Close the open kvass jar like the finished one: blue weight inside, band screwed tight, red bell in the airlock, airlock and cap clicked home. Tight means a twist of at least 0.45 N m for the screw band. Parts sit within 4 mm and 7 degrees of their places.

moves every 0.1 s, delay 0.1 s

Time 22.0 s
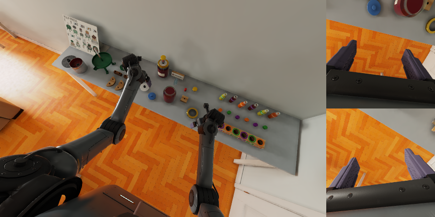C567 R558706306489599507597509522094e538648217 L467682371514599506592489463094e443642284 E526569

hold
B500500502
B501501508
B503503517
B504505526
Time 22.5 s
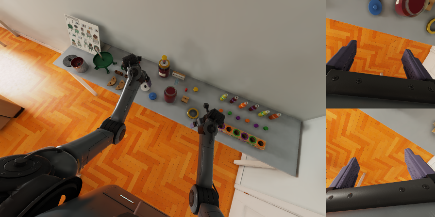C567 R557706308489599507597509523094e537648218 L464682371514599506593489465094e442642283 E526569

B505506534
B507507541
B508508548
B509509554
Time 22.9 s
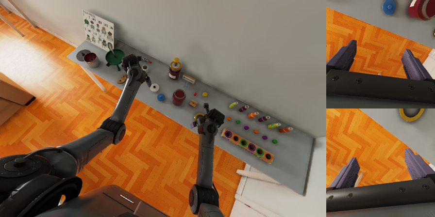C569 R557705300489599507596509526094e541648208 L464681360513599507594489467094e445641273 E526569

B509510561
B510511566
B511512570
B511513574
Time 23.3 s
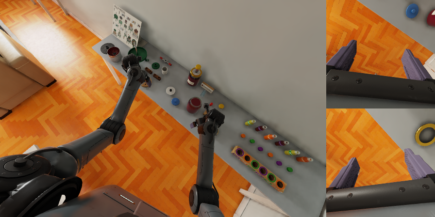C569 R554707305489599507597509524094e537649213 L461683367514599506593489466094e442643280 E526569

B511514577
B512514580
B512514581
B512514581
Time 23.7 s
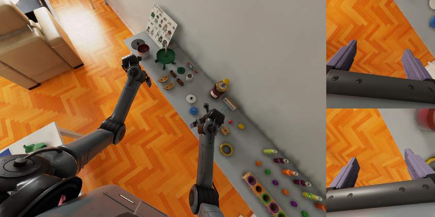C569 R554704308489599507595509529094e540646217 L458680366513599507595489470094e441640277 E526569

B512514580
B512513579
B512513577
B511513574
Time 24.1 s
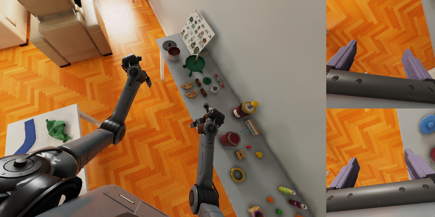C569 R549705307489599507596509527094e534648217 L455681367514599507594489468094e436641279 E526569

B510512569
B510511564
B509510559
B508509553
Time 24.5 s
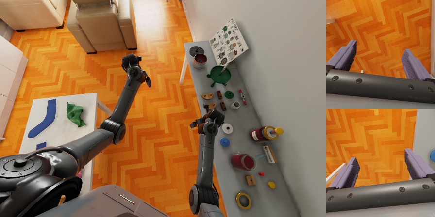C568 R555703305489599507597509524094e537646213 L462680367514599506593489466094e443639279 E526569

B507508547
B506506539
B505505531
B504504523
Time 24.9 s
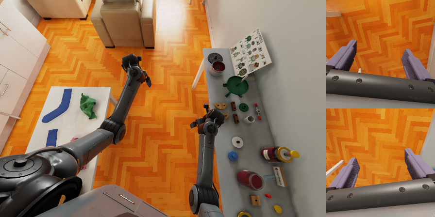C568 R555707306489599507597509524094e537649216 L463683369514599506593489465094e441643281 E526569

B503502515
B501501507
hold
hold
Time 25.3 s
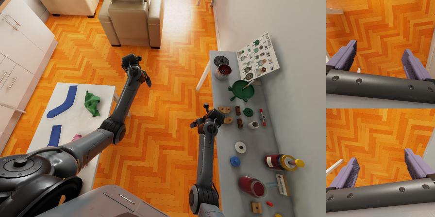C569 R559703300489599507597509522094e539646211 L468679364514599506593489464094e444639277 E526569

hold
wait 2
E496499
E481497
E456493
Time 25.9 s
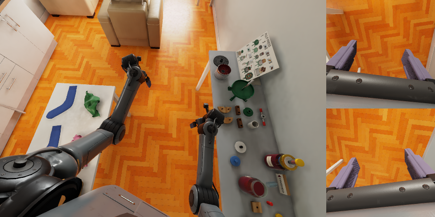C569 R557703301489599507597509523094e538646211 L465679364514599506593489464094e443639277 E524569

E425488
E396483
E371480
E353477
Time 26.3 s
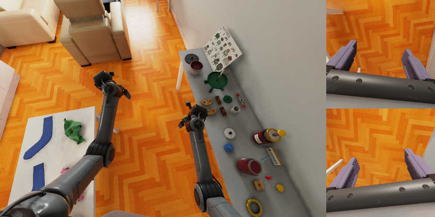C566 R540701313487599504588509547094e544644222 L434677351512599509599490489094e435637261 E506566

E342475
E339474
E345475
E358477
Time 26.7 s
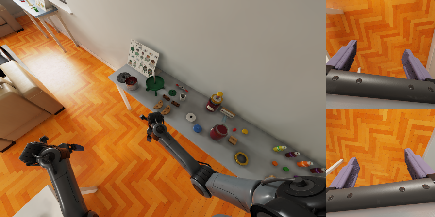C561 R481708316487599495540509591094e542651247 L375685280503599515584489553094e432644210 E462559

E378480
E404485
E435490
hold
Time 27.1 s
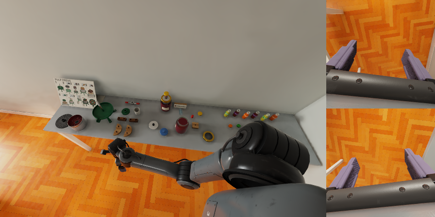C555 R437706296492599489485509598094e525649270 L367683209495599514543489590094e452642180 E435554

hold
hold
hold
hold
hold
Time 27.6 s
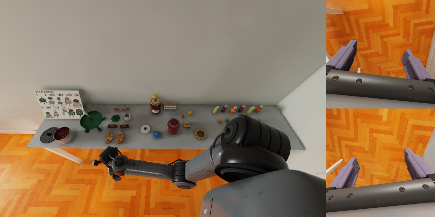C554 R431708284493599488472509596094e522651270 L373684189493599513531489595094e462644171 E432554

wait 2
R499499503501498501500
R496497507503494502500
R493496512506490503500
R489493517509485505500
R487491522511480506500
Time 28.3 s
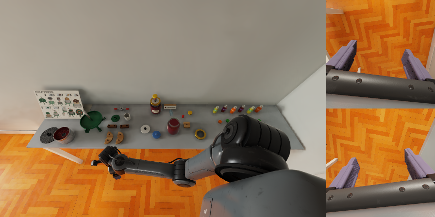C554 R430707287492599493464504593094e522651272 L373684189493599513531489595094e462644171 E432554

R485489525514476506500
R483486527517472506500
R482484530519467505500e499498527
R481482531521464504500e499496528
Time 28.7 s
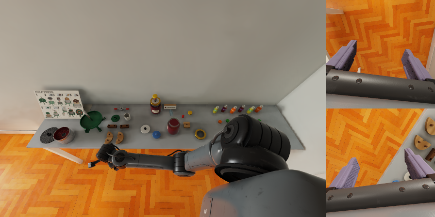C554 R422701300481597512429478567094e522651285 L373684189493599513531489595094e462644171 E432554

R480480530523461502500e501494533
R480479530526458500500e502492537
R482480529529455498500e504491539
R485481526530453495500e506489540
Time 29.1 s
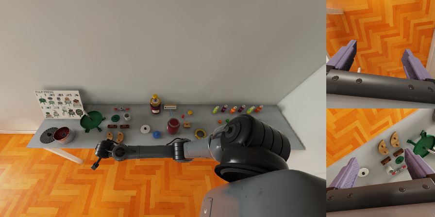C554 R413693313466589531407463502094e523647301 L373685189493599513531489595094e462644171 E432554

R488483524532452492500e506486541
R492486523533452489500e508483541
R497491521534452486500e510480541
R502495522535452484500e511477540
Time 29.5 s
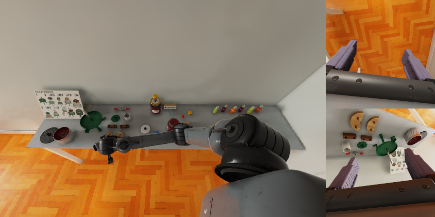C554 R409686322452578540426488434094e525642315 L373684189493599513531490595094e462644171 E432554

R509501522535453482500e514475539
R516506523534454479500e515473538
R523510525533455477500e517472535
R529513526531457476500e518471532
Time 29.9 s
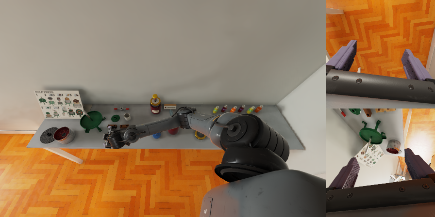C554 R413686332442571541492545411094e531631332 L373685189493599513531489595094e462644171 E432554

R536516528529459475500e519470530
R542517530527461475500
R548517531524463474500
R552517532521466474500
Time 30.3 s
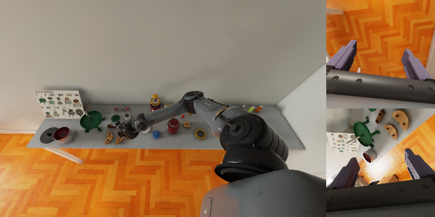C554 R431694346445575537566566463094e542614348 L373684189493599513531489595094e462644171 E432554

R553515531518469476500
R555514529515472477500
R554511527512474478500e518473512
R552509524510477479500e516474510
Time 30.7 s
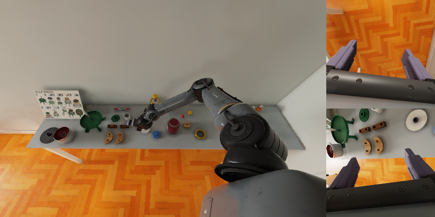C554 R452700358456583536590543510094e549605353 L373684189493599513531489595094e462644171 E432554

R549507522508480481500
R545506517505483484500
R539504514503486487500
R533502511502489489500
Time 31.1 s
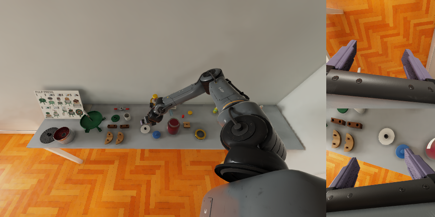C554 R476703368471590534588511546094e558595357 L373685189493599513531489595094e462644171 E432554

R525501508502492491500
R517501505501495494500
R508501503500498497500
hold
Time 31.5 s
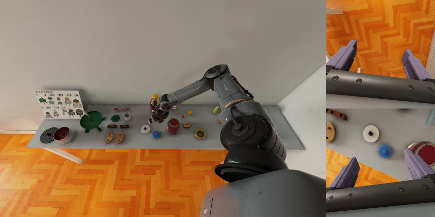C554 R486704371478592533583500555094e561592357 L373685189493599513531489595094e462644171 E432554

R500500500
hold
hold
hold
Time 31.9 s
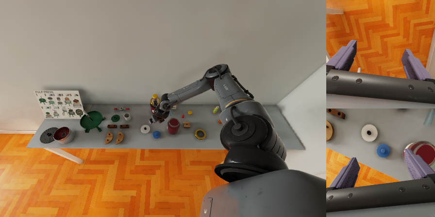C554 R486704371478592533583500555094e561592357 L373684189493599513531489595094e462644171 E432554

R500503500e498501501 L500503500e500503500
R500508500e498506501 L500508500e500508500
R500513500e500512500 L500513500e500514500
R500517500e501517500 L500517500e500518500
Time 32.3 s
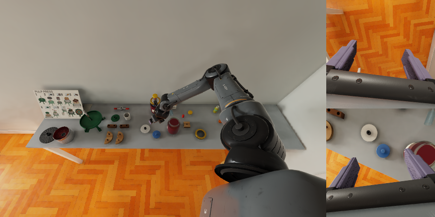C554 R491706370478592533584500555094e565594356 L377687188493599513531490595094e466646170 E432554

R500521500e500520500 L500521500e500520500
R500525500e499522500 L500525500e501521502
R500525500e499523500 L500525500e501521502
R500522500e500522500 L500523500e500521501
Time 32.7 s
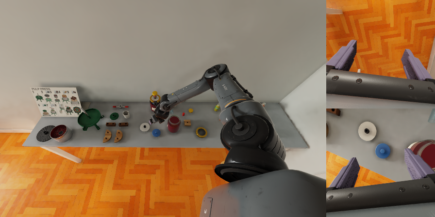C554 R489707371478592533584500555094e562592357 L375687189493599513531489595094e464644172 E432554

R500521500e500521500 L500521500e500521500
R500521500e500521500 L500521500e500521500
R500520500e500520500 L500520500e500521500
R500520500e500520500 L500520500e500520500
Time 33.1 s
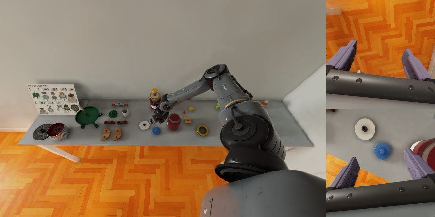C554 R484704376478592533583500555094e558589362 L372684193493599513530489595094e461641177 E432554

R500519500e501520500 L500519500e500520499
R500520500e500520500 L500520500e500520500
R500520500e500520500 L500519500e500520500
R499520500e500520500 L500520500e500520500
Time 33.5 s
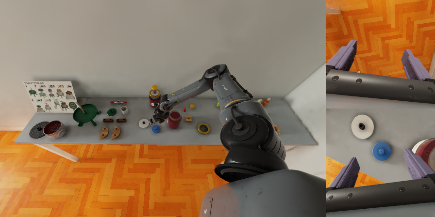C554 R488707374478592533583500556094e562594360 L376688191493599513530489595094e465646174 E432554

R500519500e500520500 L500520500e500520499
R500519500e500520500 L500520500e500520500
R500520500e500520500 L500520500e500520500
R500520500e500520500 L500520500e500520500
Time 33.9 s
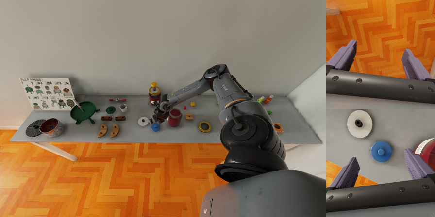C554 R488706372478592533583500555094e562592358 L375687190493599513530490595094e465643173 E432554

R500521500e500520500 L500520500e500520500
R500520500e500519500 L500519500e500520500
R500520500e500520500 L500520500e500520500
R500519500e501520500 L500520500e500520500
